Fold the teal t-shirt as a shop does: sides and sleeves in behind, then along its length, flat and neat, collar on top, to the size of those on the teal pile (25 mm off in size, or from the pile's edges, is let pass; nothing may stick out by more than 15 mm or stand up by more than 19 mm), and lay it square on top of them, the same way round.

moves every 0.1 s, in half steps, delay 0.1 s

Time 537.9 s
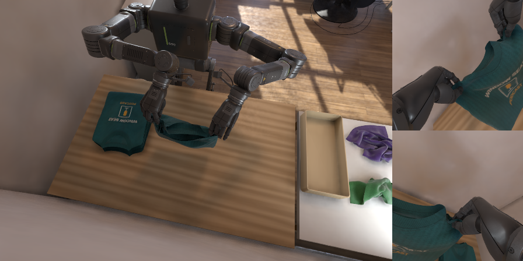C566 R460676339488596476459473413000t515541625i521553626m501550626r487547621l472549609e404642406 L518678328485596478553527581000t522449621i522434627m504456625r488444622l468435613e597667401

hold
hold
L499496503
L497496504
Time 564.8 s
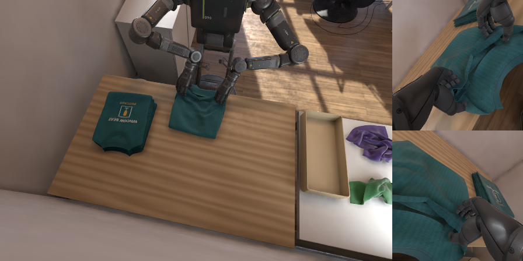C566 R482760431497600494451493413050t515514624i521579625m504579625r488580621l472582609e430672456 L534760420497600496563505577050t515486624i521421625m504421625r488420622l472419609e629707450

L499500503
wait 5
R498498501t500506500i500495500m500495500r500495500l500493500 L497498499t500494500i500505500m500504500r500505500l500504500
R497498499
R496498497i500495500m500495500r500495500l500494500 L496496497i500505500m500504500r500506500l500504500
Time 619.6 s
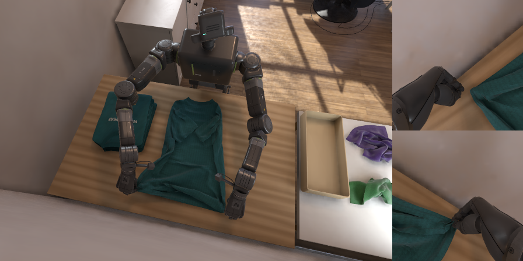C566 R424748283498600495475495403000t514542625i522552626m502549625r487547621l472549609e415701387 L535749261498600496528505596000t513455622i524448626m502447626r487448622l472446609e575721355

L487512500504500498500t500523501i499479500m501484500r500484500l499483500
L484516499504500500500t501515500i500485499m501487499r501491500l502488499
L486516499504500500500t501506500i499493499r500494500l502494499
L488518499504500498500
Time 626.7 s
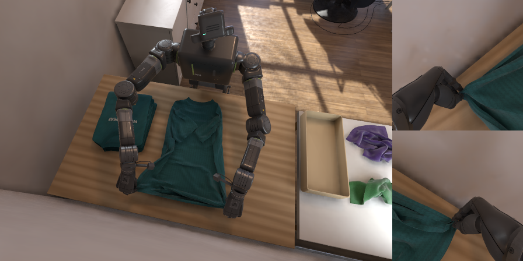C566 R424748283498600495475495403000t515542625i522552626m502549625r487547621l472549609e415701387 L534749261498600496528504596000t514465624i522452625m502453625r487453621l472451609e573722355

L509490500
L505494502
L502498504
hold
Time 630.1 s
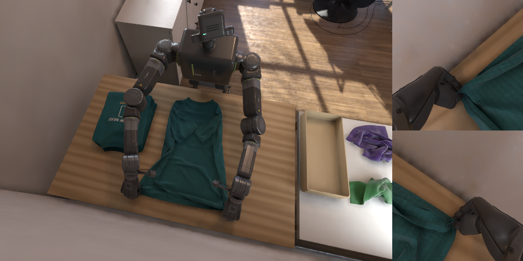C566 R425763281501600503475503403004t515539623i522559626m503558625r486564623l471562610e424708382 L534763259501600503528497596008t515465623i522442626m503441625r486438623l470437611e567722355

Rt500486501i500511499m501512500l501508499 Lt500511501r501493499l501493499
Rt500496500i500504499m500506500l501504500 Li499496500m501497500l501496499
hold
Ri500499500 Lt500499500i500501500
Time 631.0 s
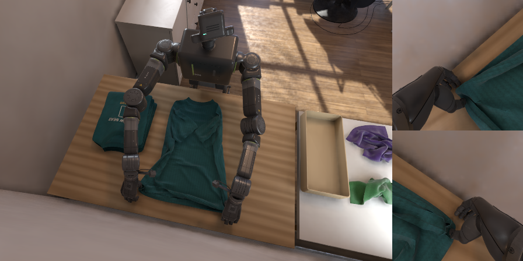C566 R425763281501600503475503403036t515521624i521572625m504572625r487573622l473575610e424708382 L534763259501600503528497596036t515479624i521428625m504428625r487428621l472425609e566722355

hold
L499496503
R499498503
L499496503
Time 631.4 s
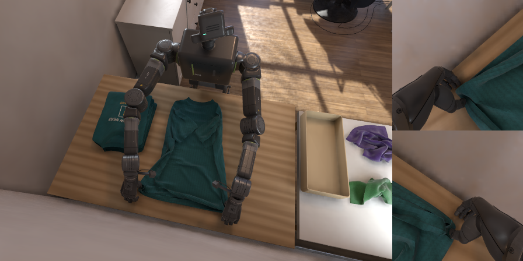C566 R425763280501600503475503403036t515521624i521572625m504572625r487573622l473575610e425708381 L534763259501600503528497596036t515479624i521428625m504428625r487428621l472425609e566721354

R501496502 L501496502
hold
L499496503500500500500
hold
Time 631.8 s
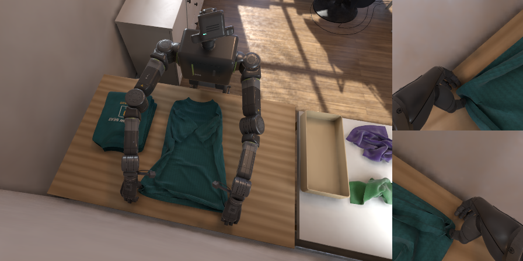C566 R425763280501600503475503403036t515521624i521572625m504572625r487573622l473575610e426709381 L534763258501600503528497596036t515479624i521428625m504428625r487428621l472425609e565720354

hold
hold
hold
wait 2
L502496508
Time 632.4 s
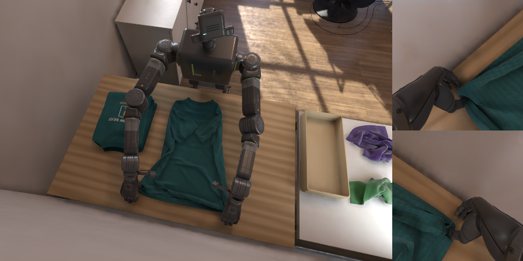C566 R425763280501600503475503403036t515521624i521572625m504572625r487573622l473575610e426709381 L534763258501600503528496596036t515479624i521428625m504428625r487428621l472425609e564720354

hold
L503498505
hold
hold
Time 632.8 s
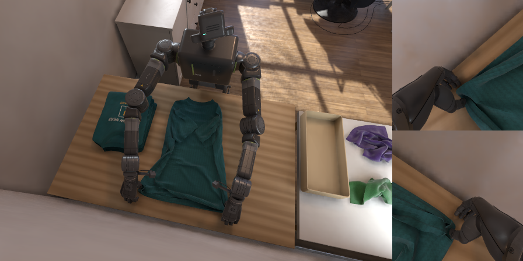C566 R425763280501600503475503403036t515521624i521572625m504572625r487573622l473575610e426709381 L534763259501600503528496596036t515479624i521428625m504428625r487428621l472425609e565721354

R500488504 L498482505
R500476504498500501500 L500470504498500501500
R503466505 L500460504496500502500
R503464505496500500500 L499460507496500500500
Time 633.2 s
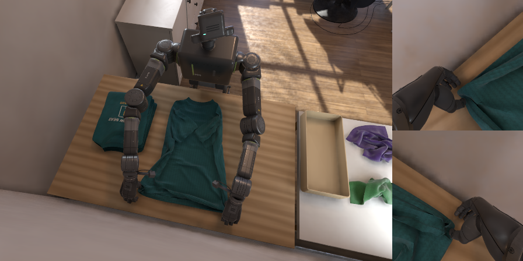C566 R425760280500600503475503403036t515521624i521572625m504572625r487573622l473575610e425707381 L534759259500600503528497596036t515479624i521428625m504428625r487428621l472425609e567720354

R503462505 L499460507
R504466507496500502500 L498464508498502501500
R507464510498498501500 L491462514498506501500
R507466514 L490464519500508500500e509488500
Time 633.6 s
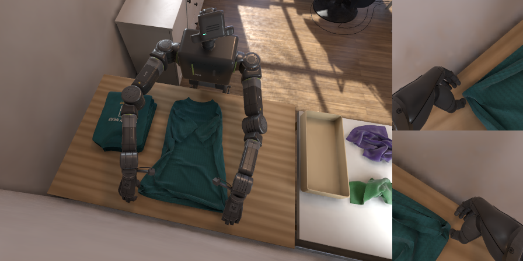C566 R426753280499600500475500403036t515521624i521572625m504572625r487573622l473575610e422703383 L533751259500600501529500596036t515479624i521428625m504428625r487428621l472425609e569719354

R512466519500496500500 L485464526500508500500
R516466526 L478464532500508500500
R517470532500498500500 L473470539500508500500
R519472535500498500500 L471474543500506500500
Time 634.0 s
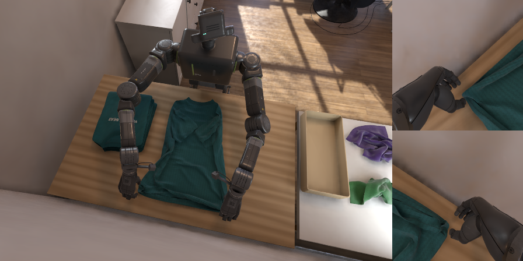C566 R428747283499600500477500403036t515521624i521572625m504572625r487573622l473575610e418700385 L530745264500600500534500594036t515479624i521428625m504428625r487428621l472425609e571718354

R522474538499496498500 L468478546501506502500
R523478540 L467480549501508502500
R522482538500498500500 L467486549500506500500
R521486536 L470490545500506500500
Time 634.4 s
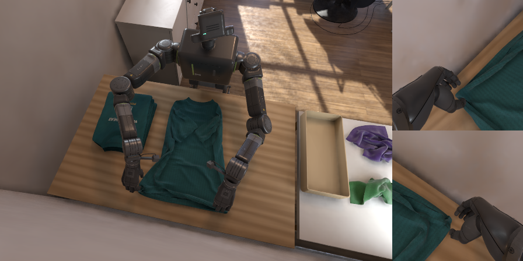C566 R432742291500600499479499402036t515521624i521572625m504572625r487573622l473575610e410696390 L523740273500600500539500592036t515478624i521428625m504428625r487428621l472425609e574722355

R520490534502498499500 L473494539
R518490529 L478496535502504499500
R509494518 L486496521
hold
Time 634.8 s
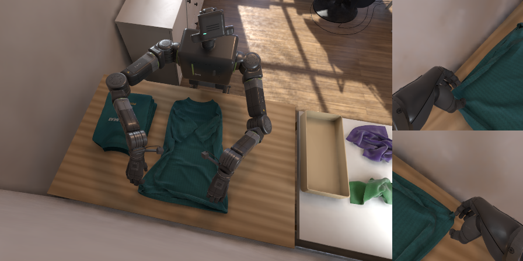C566 R437739298500600500480500402036t515521624i521572625m504572625r487573622l473575610e406695394 L517739282500600500543500590036t515479624i521428625m504428625r487428621l472425609e575725356

L501498502
L501498502
hold
hold
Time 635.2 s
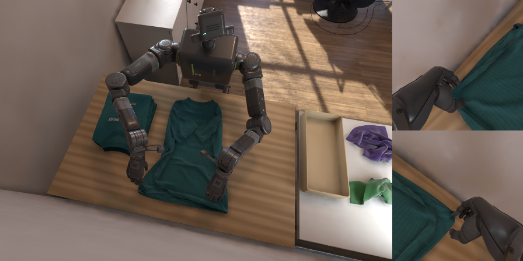C566 R437739298500600500480500402036t515521624i521572625m504572625r487573622l473575610e406695394 L516739283500600500543499590036t515478624i521428625m504428625r487428621l472425609e575725356

L500496500
hold
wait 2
R511512508498498501500t500505500i500495500m500495500r500493499l500496500 L486512507496504502500t500494500i500506500m500506500r500505500l500506500
R522528511496496502500t500511500i500489500m500489500r500488499l500490500 L471528513496508505500t500488500i500511500m500512500r500511500l500512500
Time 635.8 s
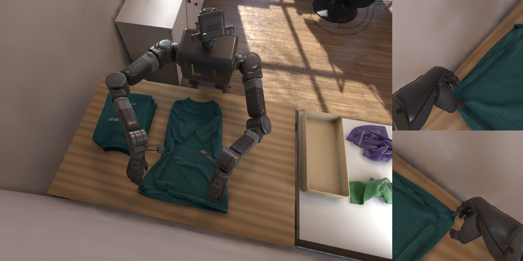C566 R437739298500600500480500402036t515521624i521572625m504572625r487573622l473575610e406695394 L516739282500600500543499590036t515478624i521428625m504428625r487428621l472425609e575725356

R523536513498496501500t500504500i500496500m500497500r500495500l500494500 L467534515496510505500t500495499i500503499m500502499r500506500l500506500
R522532511497496499500t501510498i500495499m500498499r501496500l500494499 L468530512495510503500t501483495i500508497m500504498r500506500l500506500
R521530509497496499500t500501500i500498500m500498500r501498500 L471530513495510503500t500498500i500504500m500504500
R518528509496496502500t500502500i500496500m500496500r500496500l500496500 L473530512495510503500i500501501m500503501r500503500
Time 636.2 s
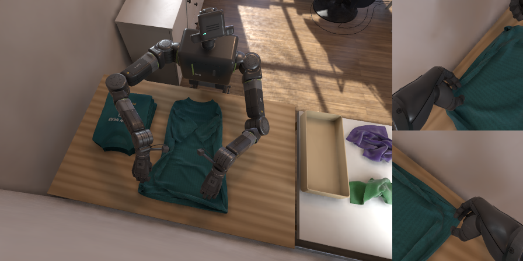C566 R442747300500600498483498401019t516531623i521564625m504566625r488564622l472566609e405698394 L509747285498600496550504587013t516464622i521437624m504435624r487437622l472435609e574732358

R516526505496496502500t499501501m500496500 L476530510495510503500t499504503i500500502m500503501
R515528503497496499500t500505499i500497499m500499500 L478528509495510503500t501494498i500503499m500502499
R514528501497496499500t502518494i499491497m500496498 L481526508495508503500t502481493i500511497m500506498
R514524501t500501500i499500500m500500501 L483526507496506502500t500501500i500501500m499501500
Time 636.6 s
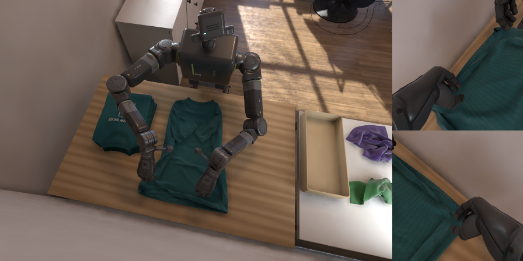C566 R445753301499600496486496401014t515533624i521561625m504562625r487561622l472563609e405701394 L504753286495600493555508583012t515466624i521439625m505439625r487439622l472437609e573736359

R513524500498498501500t500507498i500497499m500498499 L484526504498504501500
R512524496t499491503i501504502m500500501 L485526501e492506502
R507524492t500501500i501500500m500499500 L486526499
R506522490t499493502i500503501m500500501 L488522495
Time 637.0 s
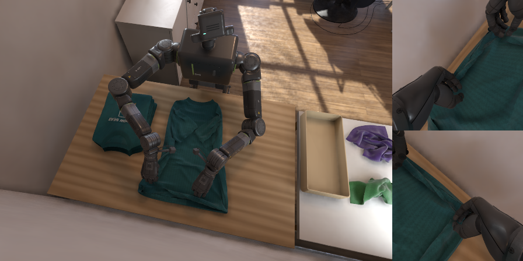C566 R447759300499600495487495401004t516540622i521557624m504560624r487561622l472563609e406704393 L500759287494600492558510581010t515466624i521440625m504440625r487439622l472437609e572738360

R504514491 L489516492
R501506488 L494508489
R495500482 L496500484
R492500477 L496498480
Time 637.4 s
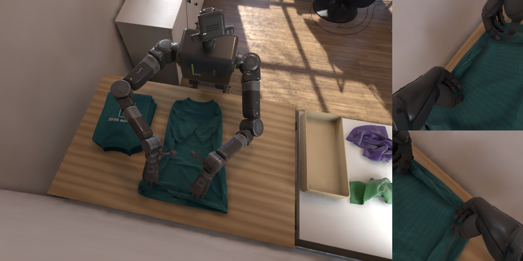C566 R448763297499600495487495401011t515534624i521560625m504560625r487561622l472563609e408706391 L498763285494600492558510581012t515467624i521440625m504440625r487439622l472437609e569739360

R489498470 L495498473
R486498465 L495496469
R487498462t501500500 L495496469
R485498463 L495498469498500501500
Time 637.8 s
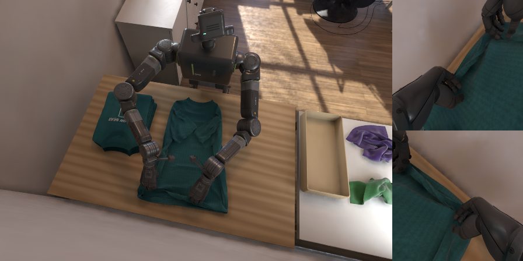C566 R445763291499600495487495401012t515533624i521560625m504560625r487561622l472563609e412707388 L496763279494600492558510581012t515467624i521440625m504440625r487439622l472437609e564735359

R485498463 L493498470
R487498466 L494496472496500502500
R489498467496500500500i500501501 L494496472493498504500
R488498465494500501500t500501501 L496498471493498504500
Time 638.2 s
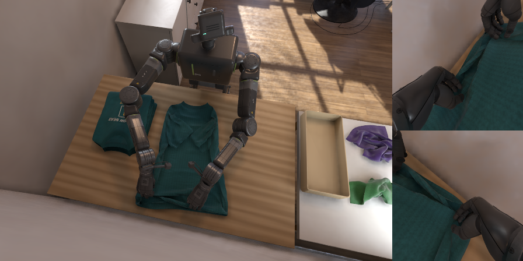C566 R442763282499600495487495401012t515533624i521560625m504560625r487561622l472563609e421709383 L495763271493599491557511581012t515467624i521440625m504440625r487439622l472437609e557730357

R487498466 L495498469493498504500
R487498466496502500500 L495496469494498506500
R489498470494502501500t500501500i501501500 L494496472494498506500
R490498473495500503500 L496496475491498505500
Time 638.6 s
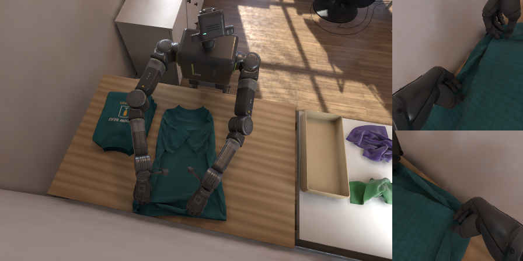C566 R439763274499600492487492401012t515533625i521560626m504560625r487561622l472563609e429710380 L493763264490599487556516581012t515467624i521440625m504440625r487439622l472437609e552726357

R493498479495500503500 L497496481491496505500
R495498487496500500500t499501499i500501500 L501496488493496504500
R495494496496500500500 L503494496495498503500
R497490504i499500500 L503488501
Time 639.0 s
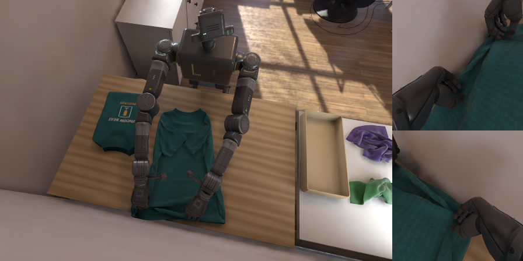C566 R437763269499599489487489401012t515533625i522560625m504560625r487561622l472563609e441711377 L492763259488597482554522581012t515467624i521440625m504440625r487439622l472437609e547722357

R498480508t500500499 L505478504
R498470508 L504468507
R498464510t500499500 L506464508
R501460511 L508462507
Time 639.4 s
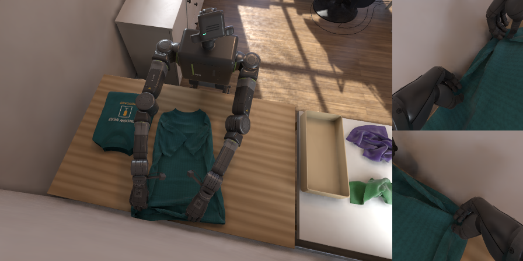C566 R436760269498599488487488402011t515534624i521560625m504560625r487561622l472563609e438710377 L493759259487597480553524581012t515467624i521440625m504440625r487439622l472437609e549722357

R498464513502502499500 L511464508504498498500
R498468517504502500500 L513466511507496496500
R499468523506504499500 L518470517511496494500
R498470530506504499500 L524472524512496493500
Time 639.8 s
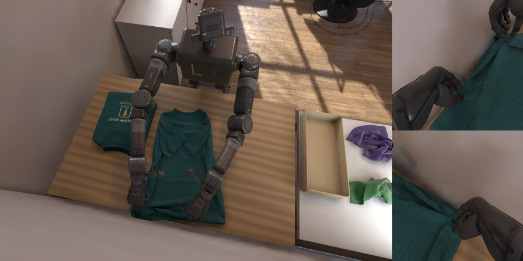C566 R436752271498599490486490402012t515533624i521560625m504560625r487561622l472563609e432705379 L495751260489598483552520583012t515467624i521440625m504440625r487439622l472437609e552719355

R499470537506504499500 L530470527512494493500
R500470543506504499500 L536470533511494494500
R499470550506504499500 L540472538511494492500
R498470556508504498500 L545472542512494493500e544500497
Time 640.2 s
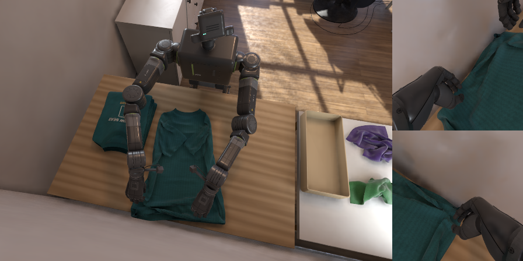C566 R436747277499600494483494402012t515533624i521560625m504560625r487561622l472563609e424701382 L501746265494599491550511586012t515467624i521440625m504440625r487439622l472437609e557719355

R498472560508502498500 L547472545512494493500
R500472559506502499500 L548476545512496493500
R502482538504502500500 L531484529507498496500
R500492513 L513492511
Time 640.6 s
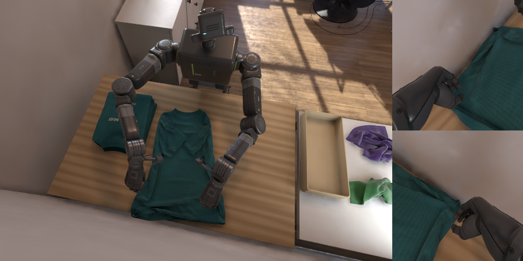C566 R435741290499600499480499402012t515533624i521560625m504560625r487561622l472563609e411696390 L512741275500600499546501589012t515467624i521440625m504440625r487439622l472437609e569721355

L502498504502500499500
hold
hold
hold
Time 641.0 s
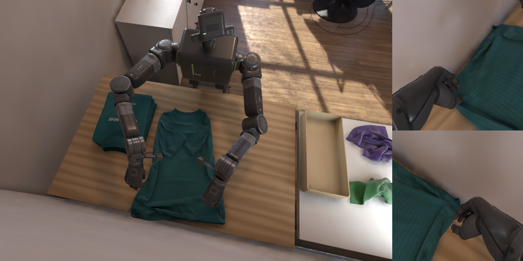C566 R435741291499600500480500402012t515533624i521560625m504560625r487561622l472563609e412696389 L512741275500600500546500589012t515467624i521440625m504440625r487439622l472437609e568720355

hold
R501496502
hold
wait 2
R507496517 L505496518
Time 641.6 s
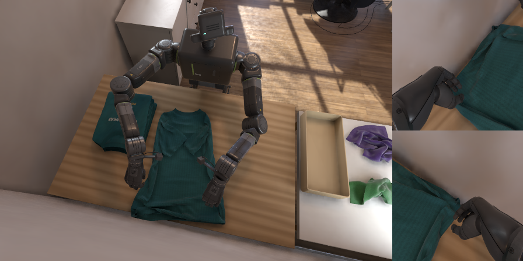C566 R435741291500600500480500402012t515533624i521560625m504560625r487561622l472563609e412696389 L512740275500600500546500589012t515467624i521440625m504440625r487439622l472437609e568720355

R512494532502498499500 L509494534
R515492546 L515494546502498499500
R518490551502498499500 L516494552
R519492558 L518492556504498500500
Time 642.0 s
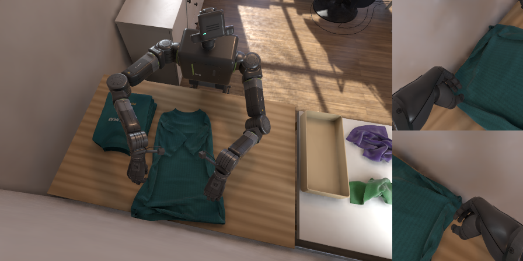C566 R438740298500600501481501402012t515533624i521560625m504560625r487561622l472563609e408695392 L515740282501600501545499589012t515467624i521440625m504440625r487439622l472437609e573724355

R520492564504498500500 L519492562
R522492567504496500500 L519492567504500498500
R523490569504496498500 L521490570504500498500
R523490569504498498500 L522490572504498498500e538510512
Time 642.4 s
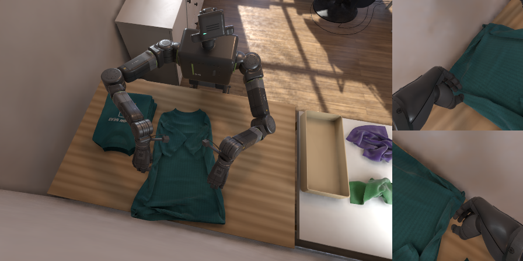C566 R442738311500600502483502401012t515533624i521560625m504560625r487561622l472563609e401693399 L519738296501600503545497589012t515467624i521440625m504440625r487439622l472437609e581729358

R524490571504498500500 L522490572504498498500
R523490569504496500500 L520492568
R523490565e483490523 L520492564504500498500
R519492558504498498500e489488517 L517492559
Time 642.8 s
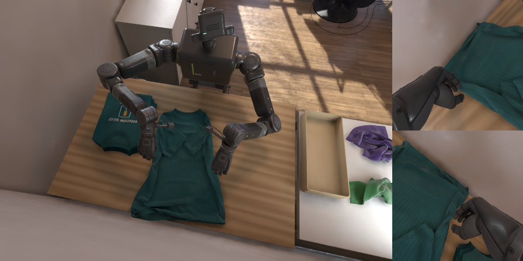C566 R447737326500600505485504401012t515533624i521560625m504560625r487561622l472563609e395692405 L523737311502600504544496590012t515467624i521440625m504440625r487439622l472437609e590731361

R516494552 L516490552504498500500e527494508
R515494546503498501500 L514494547504498500500e533482507
R513494538503498501500 L512494536e532476506
R508496523 L508496523502500499500e519486501
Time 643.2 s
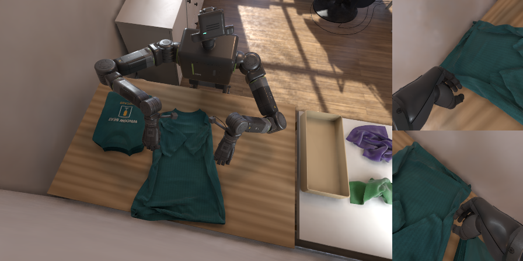C566 R451736337500600506486506401012t515533624i521560625m504560625r487561622l472563609e392690409 L527736322503600506543494590012t515467624i521440625m504440625r487439622l472437609e596731363

Le504494500
hold
hold
hold
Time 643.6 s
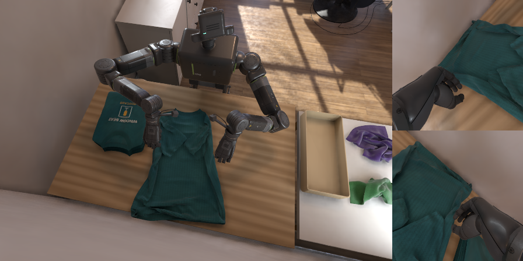C566 R451735339500600507486507401012t515533624i521560625m504560625r487561622l472563609e392689410 L527735323503600507543493590012t515467624i521440625m504440625r487439622l472437609e598729363

hold
R501492502 L499492503
R502480504e500500500 L500480504e495490503
R502462504e504492503 L502462504498500501500e492474511
R500450504497500499500e506478506 L502448504e491460514
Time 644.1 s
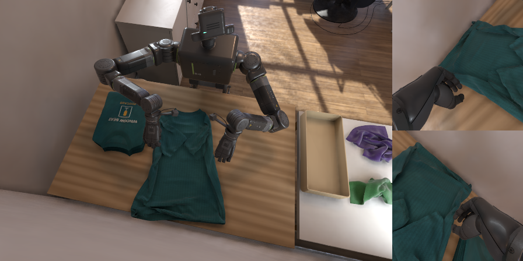C566 R451733339500600507487507401012t515533624i521560625m504560625r487561622l472563609e392689410 L527733323503600507543493590012t515467624i521440625m504440625r487439622l472437609e598728363

R500444504e507472505 L502444504e488456511
R499450503e509472504 L501450502e489458510
R500454500e509466504 L500454500e492458511
R500460500e509466504 L500458500e494460510
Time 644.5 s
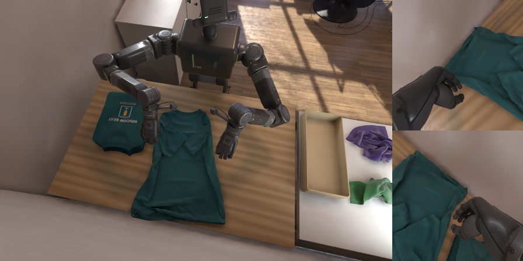C566 R451720339501600506487506401012t515533624i521560625m504560625r487561622l472563609e394681411 L527720324503600506543493590012t515467624i521440625m504440625r487439622l472437609e596716366

R501462502e506468503 L501462502e495464512
R501462502e506468503 L501462502e495464512
R501458502e508466502 L500460500e494460510
R501462502e508468502 L498462501e494462510
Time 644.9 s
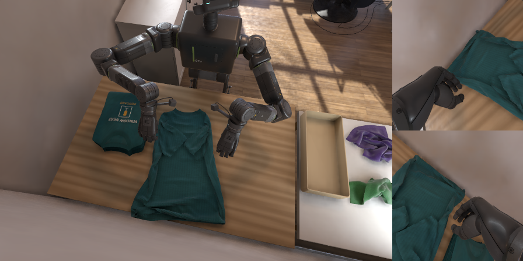C566 R451713339501600506487506401012t515533624i521560625m504560625r487561622l472563609e395676412 L527713324502600506543493590012t515467624i521440625m504440625r487439622l472437609e595710368

R500462500e508468502 L501462502e491464509
R500466500e507470501 L501466502e492468511
R501480502503500501500e505480502 L500480500e494476510
Re504494498 L500492500500500500500e494492506
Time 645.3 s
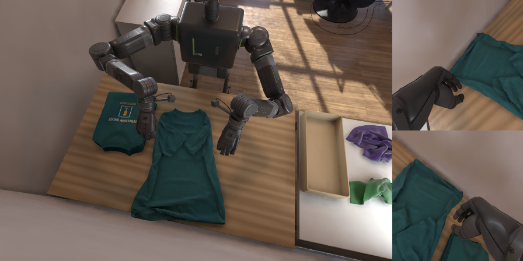C566 R451705339501600507487507401012t515533624i521560625m504560625r487561622l472563609e396668413 L527705323503600506543493590012t515467624i521440625m504440625r487439622l472437609e593701371

R500498500
hold
hold
hold
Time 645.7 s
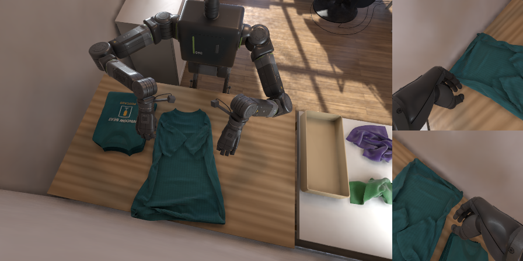C566 R451706338501600507487507401012t515533624i521560625m504560625r487561622l472563609e397668413 L527706323503600507543493590012t515467624i521440625m504440625r487439622l472437609e593702371

B498500500
B489500500
B474500500
B459500501
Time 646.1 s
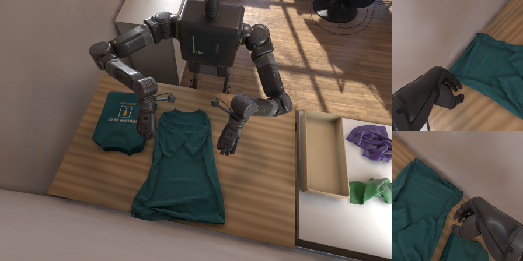C566 R452706340501600508487508401012t515533624i521560625m504560625r487561622l472563609e397668415 L527706325503600507543492590012t515467624i521440625m504440625r487439622l472437609e593701373

B450500501
B448500501
B454500500
L497504490502500499500 B467500500
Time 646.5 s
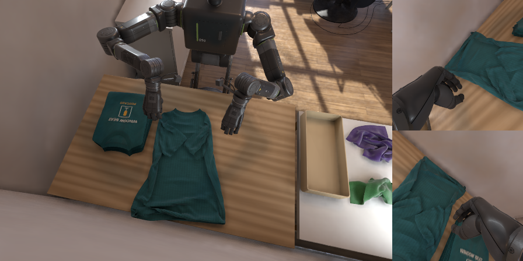C566 R457704364500600506487506401012t515533624i521560625m504560625r487561622l472563609e401668434 L533704349503600506543494590012t515467624i521440625m504440625r487439622l472437609e598701393

B484500500
hold
hold
hold
